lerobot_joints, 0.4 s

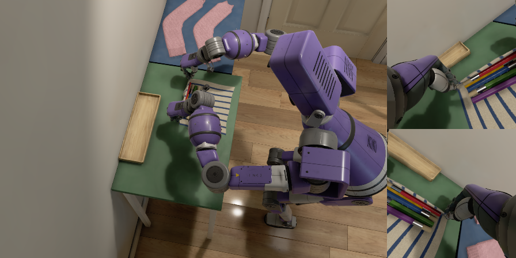R joints 81 48 -39 104 44 -81 36, 597 -249 55, -1 0 -100, 100 0 -1, 0, tips 15 40 126, 25 51 126, 6 51 126, -10 43 56. L joints 113 15 -84 91 44 -84 75, 597 -38 52, -1 0 -100, -100 0 1, 0, tips 15 -41 125, 25 -51 125, 6 -52 126, -10 -43 56. Torso joints 306. Base. Camera 366 634 1402, 11 -42 -90, -98 -21 -2
{"right_j1.pos": 81.2, "right_j2.pos": 48.5, "right_j3.pos": -38.5, "right_j4.pos": 104.0, "right_j5.pos": 44.2, "right_j6.pos": -81.4, "right_j7.pos": 36.4, "right_grip.pos": 0, "right_thumb_x.pos": 15.4, "right_thumb_y.pos": 39.8, "right_thumb_z.pos": 125.6, "right_index_x.pos": 24.8, "right_index_y.pos": 50.5, "right_index_z.pos": 125.8, "right_middle_x.pos": 6.3, "right_middle_y.pos": 51.3, "right_middle_z.pos": 125.9, "right_ring_x.pos": -10.1, "right_ring_y.pos": 42.9, "right_ring_z.pos": 55.6, "left_j1.pos": 113.0, "left_j2.pos": 15.3, "left_j3.pos": -83.5, "left_j4.pos": 90.8, "left_j5.pos": 43.9, "left_j6.pos": -83.6, "left_j7.pos": 75.4, "left_grip.pos": 0, "left_thumb_x.pos": 14.9, "left_thumb_y.pos": -41.1, "left_thumb_z.pos": 124.8, "left_index_x.pos": 24.9, "left_index_y.pos": -50.6, "left_index_z.pos": 125.5, "left_middle_x.pos": 6.1, "left_middle_y.pos": -52.0, "left_middle_z.pos": 125.8, "left_ring_x.pos": -9.8, "left_ring_y.pos": -42.7, "left_ring_z.pos": 56.2, "t1.pos": 306.2, "forward.pos": 0.0, "left.pos": 0.0, "turn_left.pos": 0.0}

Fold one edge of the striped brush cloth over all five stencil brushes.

{"right_j1.pos": 77.5, "right_j2.pos": 52.8, "right_j3.pos": -36.6, "right_j4.pos": 112.1, "right_j5.pos": 45.4, "right_j6.pos": -82.9, "right_j7.pos": 40.0, "right_grip.pos": 0, "right_thumb_x.pos": 16.5, "right_thumb_y.pos": 56.2, "right_thumb_z.pos": 120.1, "right_index_x.pos": 22.0, "right_index_y.pos": 42.7, "right_index_z.pos": 122.8, "right_middle_x.pos": 5.7, "right_middle_y.pos": 44.5, "right_middle_z.pos": 122.5, "right_ring_x.pos": -10.0, "right_ring_y.pos": 42.9, "right_ring_z.pos": 55.5, "left_j1.pos": 113.5, "left_j2.pos": 17.0, "left_j3.pos": -84.7, "left_j4.pos": 98.7, "left_j5.pos": 44.1, "left_j6.pos": -87.4, "left_j7.pos": 80.5, "left_grip.pos": 0, "left_thumb_x.pos": 15.7, "left_thumb_y.pos": -55.6, "left_thumb_z.pos": 119.4, "left_index_x.pos": 22.6, "left_index_y.pos": -44.2, "left_index_z.pos": 122.9, "left_middle_x.pos": 5.5, "left_middle_y.pos": -44.4, "left_middle_z.pos": 122.0, "left_ring_x.pos": -9.8, "left_ring_y.pos": -42.3, "left_ring_z.pos": 56.2, "t1.pos": 305.3, "forward.pos": 0.0, "left.pos": 0.1, "turn_left.pos": 0.0}
